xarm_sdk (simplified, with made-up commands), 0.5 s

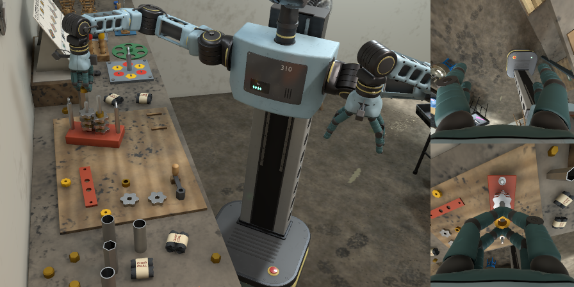R 304 -600 222, -1 0 -100, -94 -35 1, 0, tips 19 -2 130, 19 4 130, -19 2 129, -19 -4 129. L 376 293 364, 0 0 -100, 0 -100 0, 112, tips 19 66 131, 19 -66 131, -19 -66 131, -19 66 131. Base. Camera 1447 324 1051, -75 -29 -59, -40 92 6
right.set_servo_cartesian([304.1, -600.0, 221.8, 179.6, 0.1, -69.2])
right.set_gripper_position(0)
right.move_thumb(19.0, -1.8, 129.7)
right.move_index(18.6, 4.3, 129.9)
right.move_middle(-18.6, 2.2, 129.4)
right.move_ring(-18.6, -3.8, 129.1)
left.set_servo_cartesian([376.4, 293.1, 363.9, -179.9, 0.1, 0.0])
left.set_gripper_position(850)
left.move_thumb(18.6, 66.1, 131.0)
left.move_index(18.6, -66.1, 131.1)
left.move_middle(-18.6, -66.1, 131.1)
left.move_ring(-18.6, 66.1, 131.0)
base.move(0.0, 0.0, 0.0)

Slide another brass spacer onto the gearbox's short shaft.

right.set_servo_cartesian([303.1, -599.8, 177.8, 179.6, -0.4, -69.2])
right.set_gripper_position(1)
right.move_thumb(18.2, 8.0, 124.7)
right.move_index(18.6, -11.7, 120.8)
right.move_middle(-18.6, -12.6, 121.3)
right.move_ring(-18.6, 10.4, 121.0)
left.set_servo_cartesian([376.4, 293.2, 363.8, -179.9, 0.1, 0.0])
base.move(0.1, 0.1, 0.0)
